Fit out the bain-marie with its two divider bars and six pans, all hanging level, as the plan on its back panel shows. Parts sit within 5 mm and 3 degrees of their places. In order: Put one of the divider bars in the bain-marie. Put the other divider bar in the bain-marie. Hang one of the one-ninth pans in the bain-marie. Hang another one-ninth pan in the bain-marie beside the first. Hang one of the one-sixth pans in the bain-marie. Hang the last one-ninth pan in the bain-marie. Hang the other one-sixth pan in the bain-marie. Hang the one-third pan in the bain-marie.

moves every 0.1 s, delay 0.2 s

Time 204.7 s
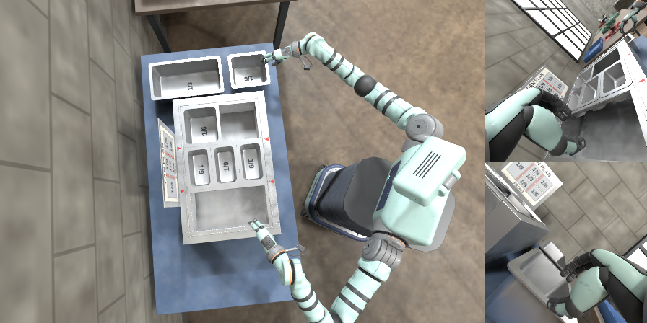C582 R529802402448585494416447490037t513515604i518564605m503565605e632797374 L515770230475593528560538430037t513486604i518436605m503436605e579768146

R500507499
R499516499
R498520499
R498520499t500503500i500497500m500498500
R496516499t500505500i500495500m500496500
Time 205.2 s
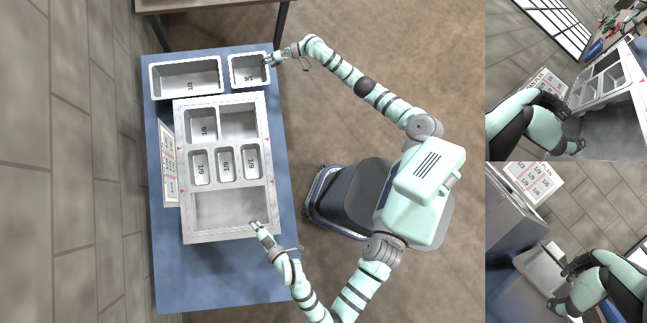C582 R529806402448585494416447489037t513515604i518564605m503565605e631799373 L515770230475593528560538430037t513486604i518436605m503436605e579768146

R495511499i500495500m500496500
R497504499t500504500i500495500m500496500
R500500499t500503500i500495500m500496500
Rt500503500i500497500m500496500
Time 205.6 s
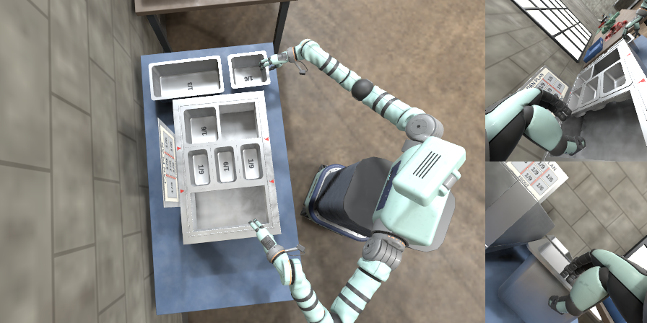C582 R527814402447585494416447489030t513518604i518560605m503561605e630800371 L515770230475593528560538430037t513486604i518436605m503436605e579768146

Rt500503500i500496500m500496500
Rt500503500i500495500m500496500
Rt500503500i500494500m500496500
Rt500503500i500494500m500496500
